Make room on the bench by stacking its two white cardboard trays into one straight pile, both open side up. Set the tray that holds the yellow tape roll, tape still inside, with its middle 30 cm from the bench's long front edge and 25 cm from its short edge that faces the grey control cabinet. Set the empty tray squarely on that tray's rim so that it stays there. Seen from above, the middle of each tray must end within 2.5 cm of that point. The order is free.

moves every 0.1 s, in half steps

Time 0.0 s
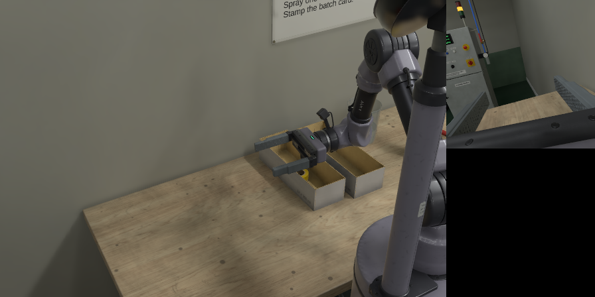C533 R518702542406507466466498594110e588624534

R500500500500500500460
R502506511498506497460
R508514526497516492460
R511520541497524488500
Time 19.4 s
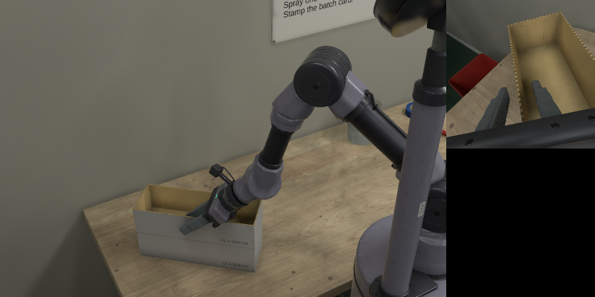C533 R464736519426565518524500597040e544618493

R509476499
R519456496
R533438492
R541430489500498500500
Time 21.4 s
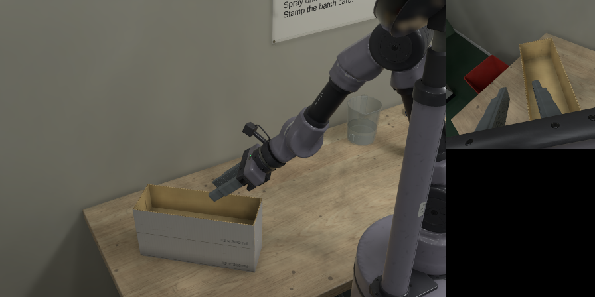C533 R485704513425564514519500598040e576595482

hold
hold
hold
hold
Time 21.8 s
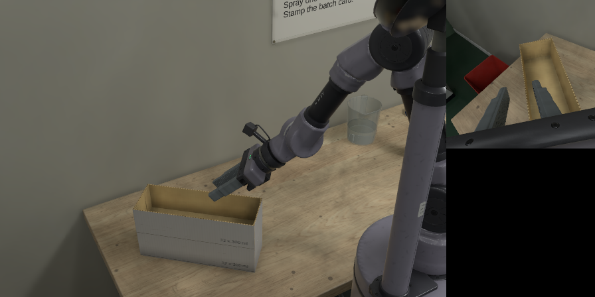C533 R485704513425564514519500598040e576595482

done
